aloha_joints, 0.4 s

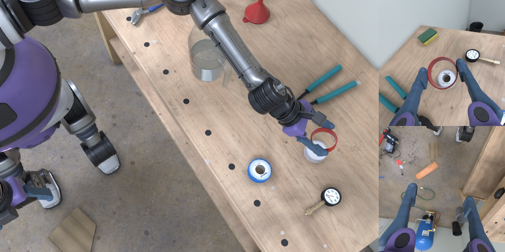R joints 97 11 -80 90 -83 101 -99, 445 4 204, 0 0 -100, 0 100 0, 100. L joints 95 65 -113 62 49 -35 66, 653 698 112, 66 50 -56, 60 -80 0, 61. Torso joints 248. Camera 743 234 984, -32 20 -93, 53 85 0
[1.659, 1.130, -1.978, 1.087, 0.863, -0.605, 1.149, 0.61, 1.699, 0.188, -1.405, 1.574, -1.442, 1.759, -1.733, 1.00, 0.248]

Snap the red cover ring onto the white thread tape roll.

[1.681, 1.135, -1.984, 1.095, 0.875, -0.617, 1.132, 0.59, 1.710, 0.187, -1.394, 1.568, -1.432, 1.771, -1.734, 1.00, 0.219]
